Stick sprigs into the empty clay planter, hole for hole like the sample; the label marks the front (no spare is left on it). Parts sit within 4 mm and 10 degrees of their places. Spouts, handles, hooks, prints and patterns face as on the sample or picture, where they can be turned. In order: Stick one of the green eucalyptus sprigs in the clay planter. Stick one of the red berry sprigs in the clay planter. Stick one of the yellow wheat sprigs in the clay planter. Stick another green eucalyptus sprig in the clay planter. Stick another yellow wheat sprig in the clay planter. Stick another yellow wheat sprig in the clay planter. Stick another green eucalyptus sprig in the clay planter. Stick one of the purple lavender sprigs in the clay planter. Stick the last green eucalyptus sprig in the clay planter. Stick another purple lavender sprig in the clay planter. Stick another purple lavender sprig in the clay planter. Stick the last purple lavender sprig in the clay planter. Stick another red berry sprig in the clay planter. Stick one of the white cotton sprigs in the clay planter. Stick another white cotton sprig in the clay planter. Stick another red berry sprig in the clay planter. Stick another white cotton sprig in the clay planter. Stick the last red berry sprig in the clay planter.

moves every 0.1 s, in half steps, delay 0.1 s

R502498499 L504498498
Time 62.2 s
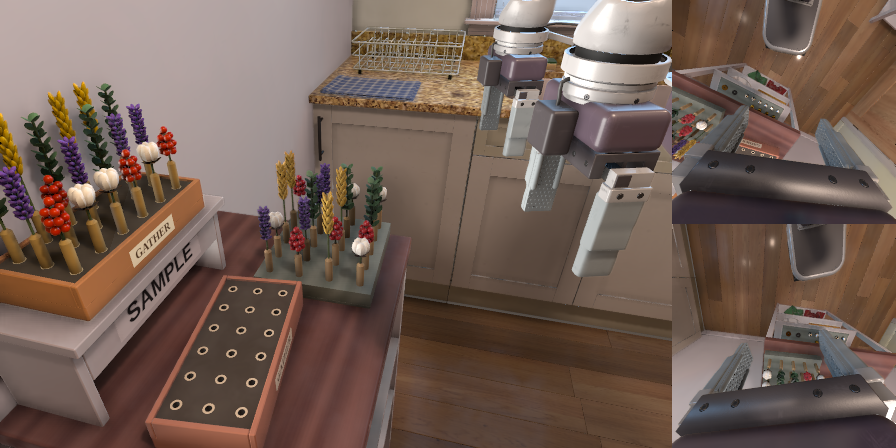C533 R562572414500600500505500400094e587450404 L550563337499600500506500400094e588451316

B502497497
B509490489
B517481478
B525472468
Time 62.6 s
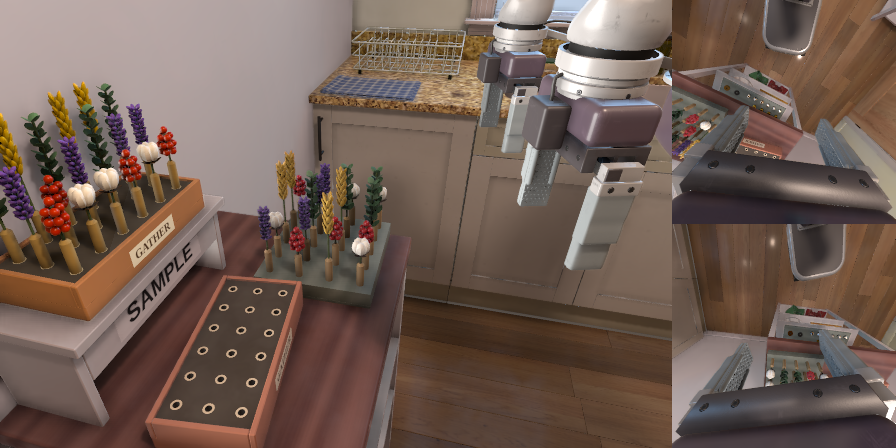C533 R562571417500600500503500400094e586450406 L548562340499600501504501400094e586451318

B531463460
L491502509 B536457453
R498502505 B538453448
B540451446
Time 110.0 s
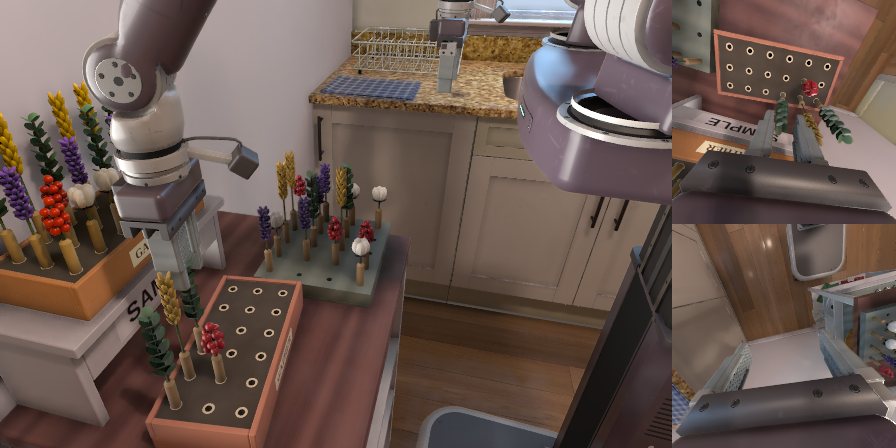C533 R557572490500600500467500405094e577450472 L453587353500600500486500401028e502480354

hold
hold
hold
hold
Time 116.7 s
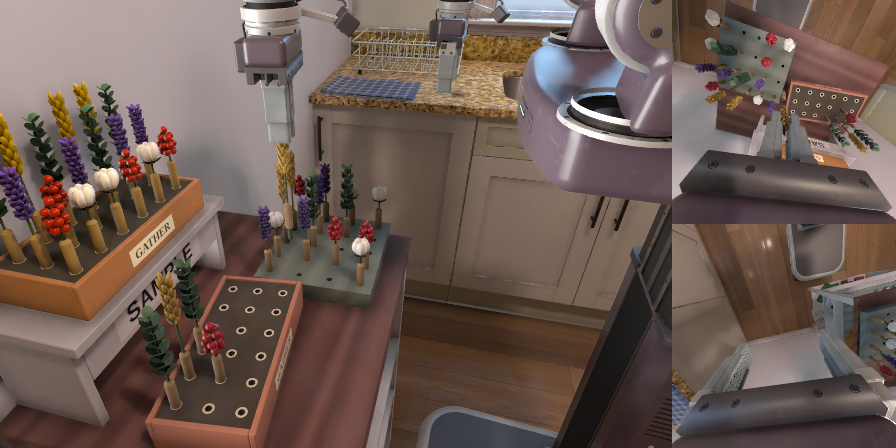C533 R557572490500600499467500405094e577450472 L478561392500600500486500401012e527455375

L436530421
L436530423
L437530425
L444530430
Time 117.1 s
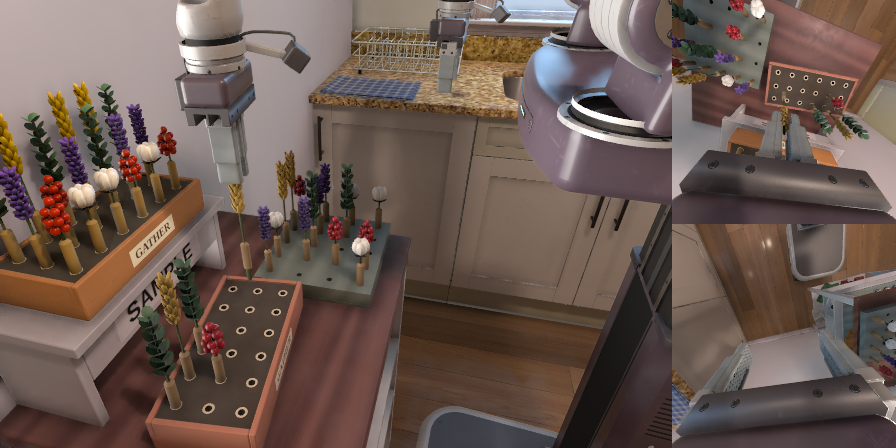C533 R557572490500600499467500405094e577450472 L464568375501600500486500401012e516462368

L455528442
L469522460
L482516476
L493512488
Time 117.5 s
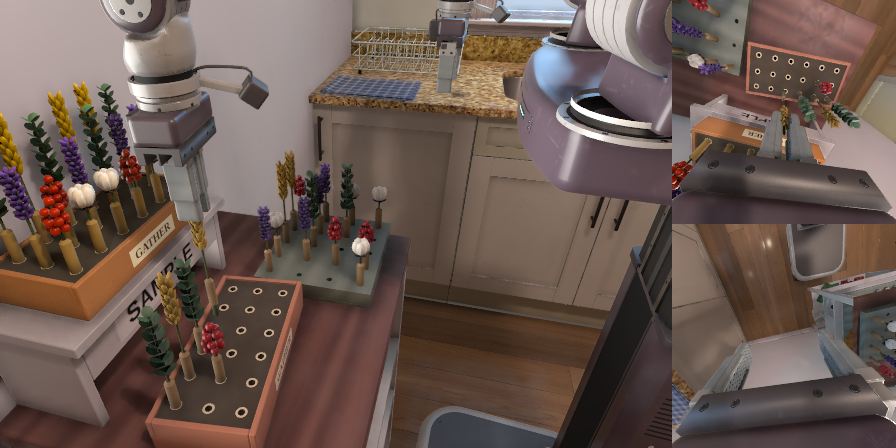C533 R557572490500600500467500405094e577450472 L455573365500600500486500401012e508470361

L500510496
L502506499
hold
L502500499
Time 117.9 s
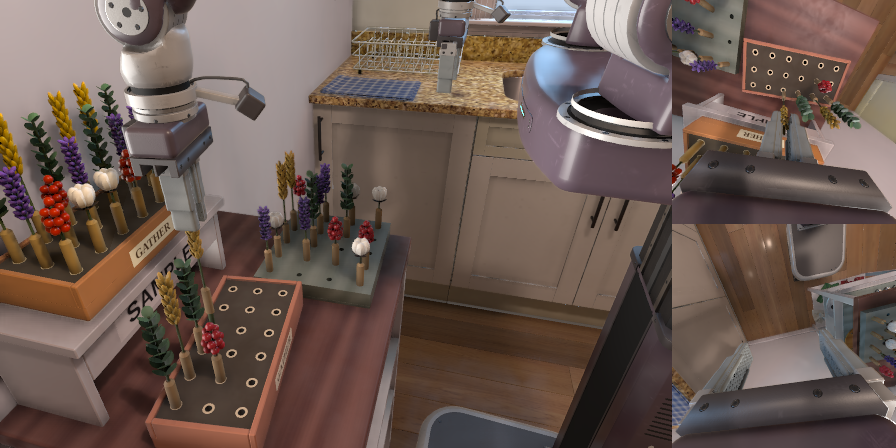C533 R557572490500600500467500405094e577450472 L454575364500600499486499401012e507472361

hold
L503500501
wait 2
L502498499
hold
L502500499
L503502501
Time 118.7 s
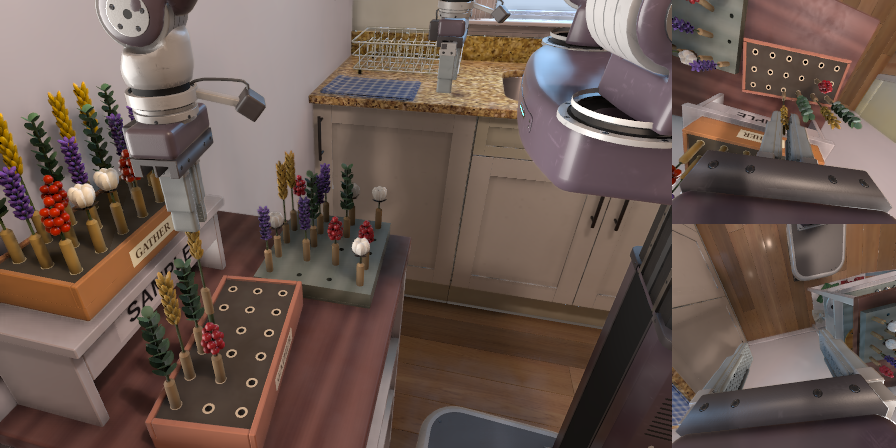C533 R557572490500600500467500405094e577450472 L454575364500600499486499401012e507472361

L503510501
L503516501
L503522501
L502524499
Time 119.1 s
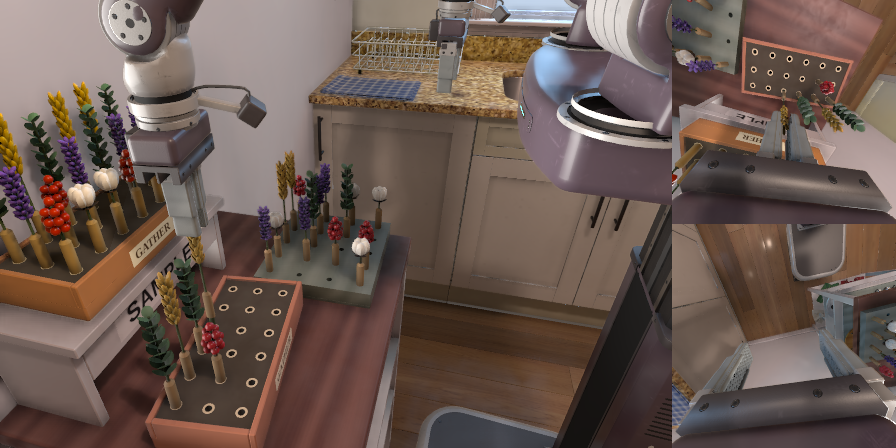C533 R557572490500600500467500405094e577450472 L455578364500600499486499401012e506474361

L502520499
L502514499
L502508499
L502504499
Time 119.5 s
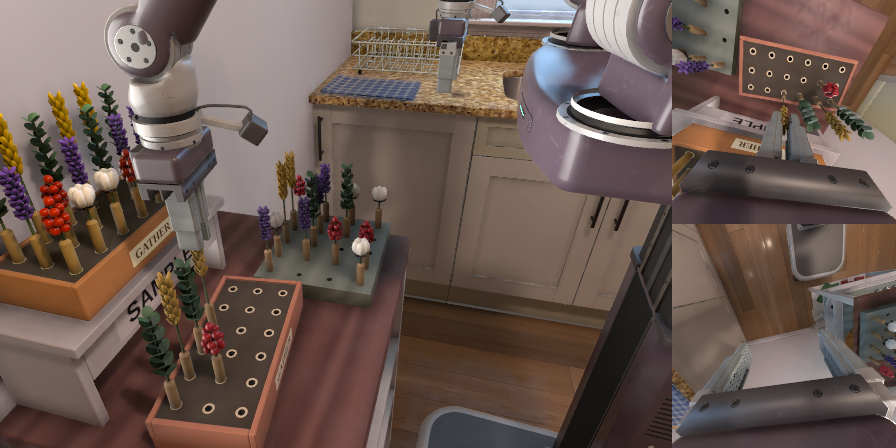C533 R557572490500600500467500405094e577450472 L454583364500600499486499401012e504477361

hold
hold
hold
L503502501502500499519
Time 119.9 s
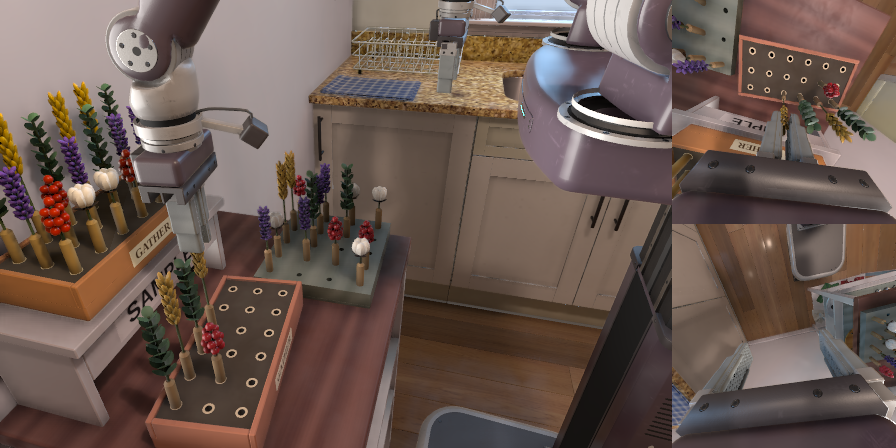C533 R557572490500600500467500405094e577450472 L454583364500600499486499401012e504477361

hold
L502500499500500500500
hold
hold
